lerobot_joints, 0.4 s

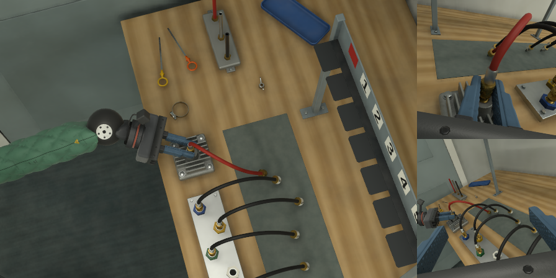R joints 2 20 -20 132 -121 55 -27, 580 3 1074, 43 87 -22, 89 -45 -3, 110. L joints -26 13 21 119 -107 36 -54, 554 425 865, 92 -30 -26, -31 -95 1, 17. Torso joints 828. Camera 580 -157 2430, 1 36 -93, 99 -12 -3
{"right_j1.pos": 2.3, "right_j2.pos": 19.6, "right_j3.pos": -20.3, "right_j4.pos": 132.0, "right_j5.pos": -121.3, "right_j6.pos": 54.9, "right_j7.pos": -27.2, "right_grip.pos": 100, "left_j1.pos": -25.8, "left_j2.pos": 13.1, "left_j3.pos": 20.5, "left_j4.pos": 118.8, "left_j5.pos": -107.0, "left_j6.pos": 36.4, "left_j7.pos": -54.4, "left_grip.pos": 15, "t1.pos": 827.8}

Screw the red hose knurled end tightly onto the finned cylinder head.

{"right_j1.pos": 2.2, "right_j2.pos": 19.6, "right_j3.pos": -20.3, "right_j4.pos": 131.9, "right_j5.pos": -121.1, "right_j6.pos": 54.8, "right_j7.pos": -27.4, "right_grip.pos": 100, "left_j1.pos": -23.5, "left_j2.pos": 24.3, "left_j3.pos": 19.0, "left_j4.pos": 111.7, "left_j5.pos": -83.8, "left_j6.pos": 51.8, "left_j7.pos": -72.1, "left_grip.pos": 0, "t1.pos": 828.8}
